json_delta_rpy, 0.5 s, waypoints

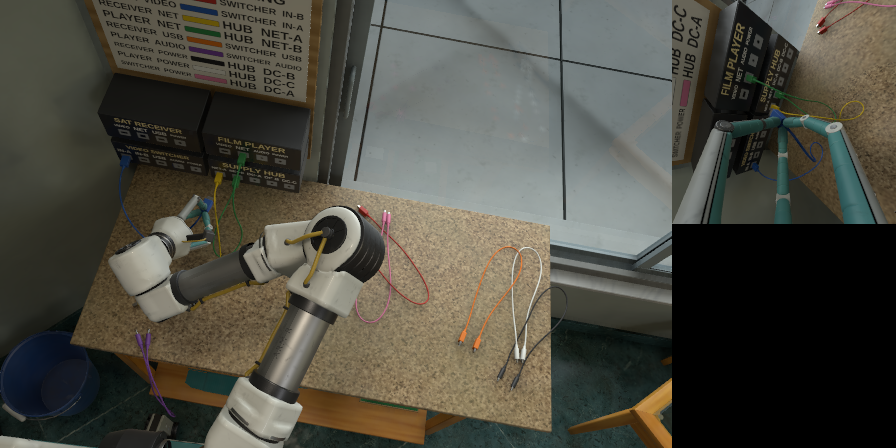R 558 -43 307, 72 -12 -69, -66 22 -72, 5, tips 0 -13 200, 7 2 199, -7 2 199. Base. Camera 22 -302 1419, 45 -3 -89, 11 -99 8

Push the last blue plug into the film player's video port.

{"arm": {"position": {"x": 63.2, "y": -6.2, "z": -11.5}, "rotation": {"roll": -2.2, "pitch": -3.8, "yaw": 9.1}, "grip": 0.01, "thumb": {"thumb_x": 0.0, "thumb_y": 0.1, "thumb_z": 0.0}, "index": {"index_x": -11.6, "index_y": -1.2, "index_z": -3.6}, "middle": {"middle_x": 11.8, "middle_y": -1.8, "middle_z": -3.7}}, "base": {"forward": 0.1, "left": -0.4, "turn_left": 0.0}}
